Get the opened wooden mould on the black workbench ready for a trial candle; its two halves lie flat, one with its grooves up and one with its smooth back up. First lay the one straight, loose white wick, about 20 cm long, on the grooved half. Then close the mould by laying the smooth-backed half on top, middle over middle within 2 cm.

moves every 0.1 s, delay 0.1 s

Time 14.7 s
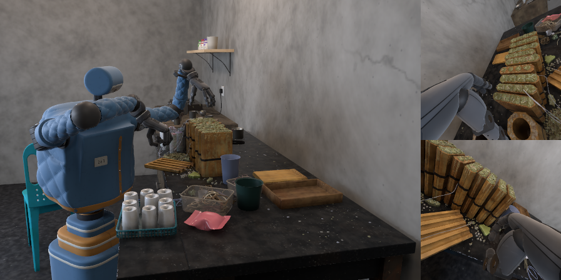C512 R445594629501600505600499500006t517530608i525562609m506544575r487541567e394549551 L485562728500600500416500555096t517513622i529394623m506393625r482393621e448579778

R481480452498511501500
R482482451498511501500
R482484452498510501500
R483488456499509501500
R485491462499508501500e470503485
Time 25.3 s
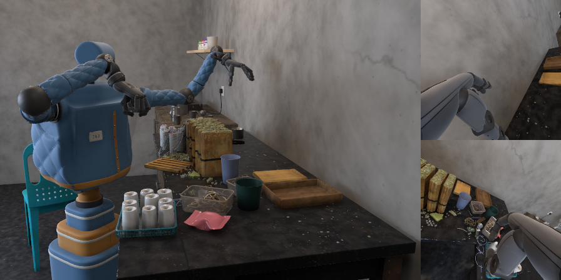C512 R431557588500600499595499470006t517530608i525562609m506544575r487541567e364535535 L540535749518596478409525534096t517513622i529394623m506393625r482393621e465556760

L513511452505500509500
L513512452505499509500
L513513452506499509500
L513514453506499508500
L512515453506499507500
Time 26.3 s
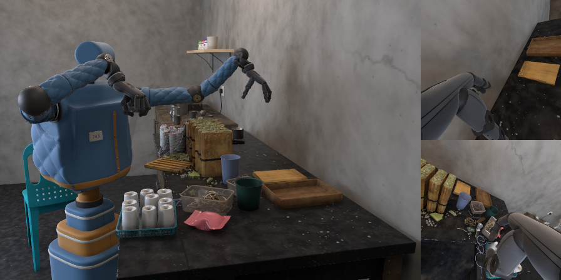C512 R431557588500600499595499470006t517530608i525562609m506544575r487541567e364535535 L554553698486599499406487531096t517513622i529394623m506393625r482393621e480549724

L501511479502499501500
L499506488501500501500
hold
hold
hold
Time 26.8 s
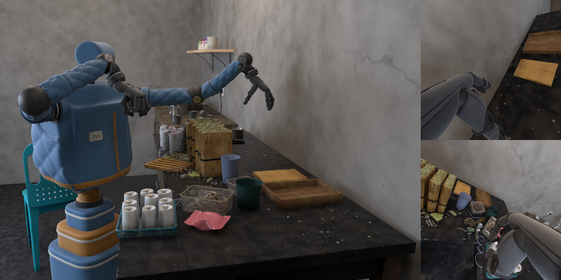C512 R431557588500600499595499470006t517530608i525562609m506544575r487541567e364535535 L555559689483598503406482529096t517513622i529394623m506393625r482393621e480549717

hold
hold
hold
L497497500
hold
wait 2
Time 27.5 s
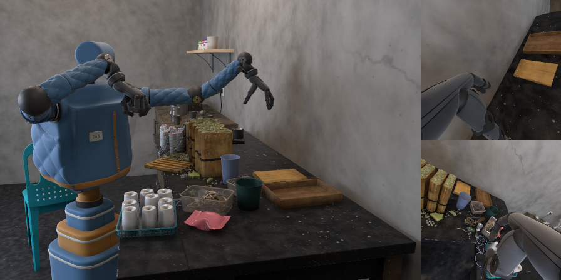C512 R431557588500600499595499470006t517530608i525562609m506544575r487541567e364535535 L555558689483598503406483529096t517513622i529394623m506393625r482393621e480549717

hold
Le499495505
Le499490511
Le498490511
L498498501e499491507
Le498491507
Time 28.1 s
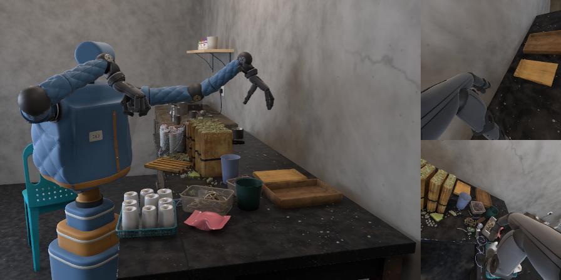C512 R431556588500600499595499470006t517530608i525562609m506544575r487541567e364535535 L555558689483598503406483529096t517513622i529394623m506393625r482393621e480546722

Le498490507
Le498488507
Le498489505
L498498500e497490505
Le498490503
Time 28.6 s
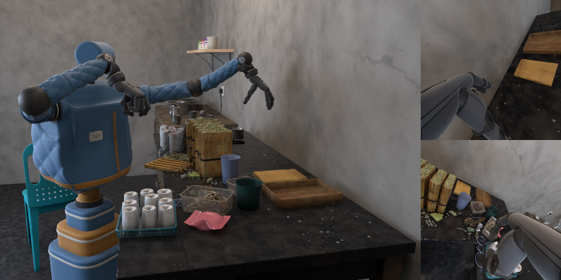C512 R431556588500600499595499470006t517530608i525562609m506544575r487541567e364535535 L555558689483598503406483529096t517513622i529394623m506393625r482393621e478541727

Le498488503
Le498489503
Re502502500 Le498489502
Le497488500
Le498488499
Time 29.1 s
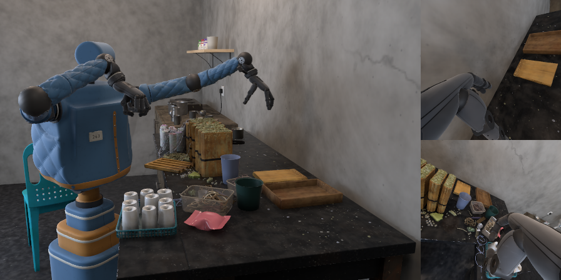C512 R431556588500600499595500470006t517530608i525562609m506544575r487541567e364535535 L555558689483598503406483529096t517513622i529394623m506393625r482393621e477535730

Le496488500
hold
Le497490498
Le496486497
Le496488497
